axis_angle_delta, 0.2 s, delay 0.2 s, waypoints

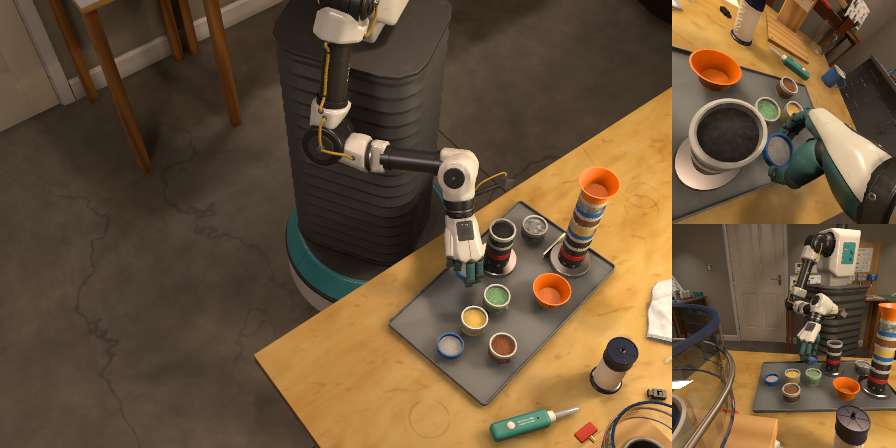R 380 -416 801, 0 0 -100, 52 -86 0, 50, tips 15 15 124, 24 80 125, 6 80 125, -10 40 59, -21 39 53. Base. Camera 524 -1347 2257, -25 52 -82, 92 39 -3

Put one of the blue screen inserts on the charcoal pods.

position: 0.7 0.9 8.3; rotation: 0.53 -0.15 0.83 0.5; gripper: 3.6; thumb: 0.1 1.4 -0.2; index: -0.1 -0.8 -0.1; middle: 0.0 -0.6 -0.1; ring: 0.0 0.1 -0.1; little: 0.0 0.0 0.0
base: 0.0 0.0 0.1
